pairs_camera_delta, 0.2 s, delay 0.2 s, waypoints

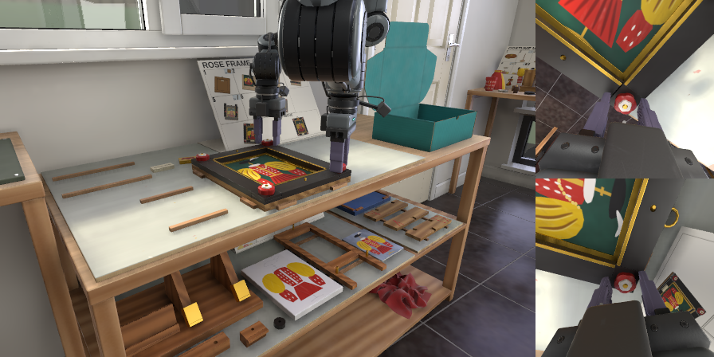R -1 -114 1037, 1 93 37, -91 -14 38, 46. L 169 -36 833, 0 93 36, 40 -33 86, 46. Base. Camera 326, -1 -93 -36

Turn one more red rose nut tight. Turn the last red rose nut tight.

R: position x=+0 y=+0 z=+0 rotation rx=-0.3 ry=-46.5 rz=-18.2 | L: position x=+0 y=+0 z=+0 rotation rx=+0.1 ry=-46.3 rz=-17.8 | base forward=+0 left=+1 turn_left=+0.0
